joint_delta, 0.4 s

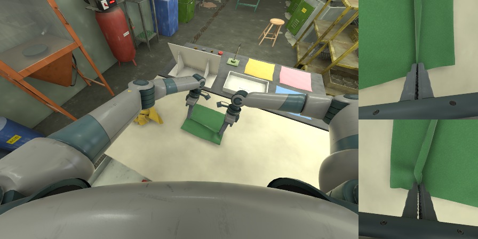R joints 68 51 -101 103 87 -69 -13, 464 -274 852, -27 14 -95, 86 -41 -31, 4. L joints 68 -8 -96 47 85 -89 -60, 590 -72 851, -28 14 -95, -86 41 31, 3. Torso joints 847. Base. Head 0 58. Camera 126 -3 1558, 53 0 -85, 0 -100 0

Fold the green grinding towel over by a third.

R499498500493504498494499 L498495499489498501494497 B500500500
